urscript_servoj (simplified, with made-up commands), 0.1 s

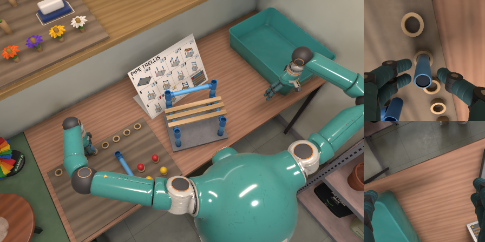R joints 90 96 -54 116 112 -101 -45, 375 -342 1099, 0 0 -100, 0 100 0, 126, tips 0 -75 146, 12 74 147, -12 74 147. L joints 77 91 -82 70 -74 73 -6, 454 590 903, 0 0 -100, 100 -1 0, 34, tips 0 26 145, 12 -25 146, -12 -26 146. Torso joints 466. Base. Camera -172 262 2093, 47 -11 -88, -27 -96 -3
right: servoj([1.5750, 1.6770, -0.9432, 2.0192, 1.9500, -1.7626, -0.7812])
right: rq_move(0)
right: set_thumb([0.000, -0.075, 0.146])
right: set_index([0.012, 0.074, 0.147])
right: set_middle([-0.012, 0.074, 0.147])
left: servoj([1.3418, 1.5904, -1.4257, 1.2233, -1.2865, 1.2820, -0.1045])
left: rq_move(186)
left: set_thumb([0.000, 0.026, 0.145])
left: set_index([0.012, -0.025, 0.146])
left: set_middle([-0.012, -0.026, 0.146])
set_torso([0.466])
set_base([0.000, 0.000, 0.0000])

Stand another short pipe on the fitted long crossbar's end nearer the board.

left: rq_move(230)
left: set_thumb([0.000, 0.014, 0.145])
left: set_index([0.012, -0.014, 0.146])
left: set_middle([-0.012, -0.014, 0.146])
set_base([0.000, 0.000, -0.0001])
